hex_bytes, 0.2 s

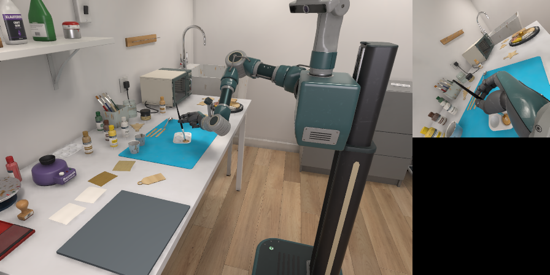R -109 441 1166, -95 25 21, 22 0 98, 4, tips 14 38 125, 24 56 125, 6 56 125, -10 43 56, -22 42 51. Base. Camera 554, 0 41 91, 100 -1 0

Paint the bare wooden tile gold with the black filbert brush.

7FD80B7C4800800800FFF800800800800800800800800800800800800800800800800800800
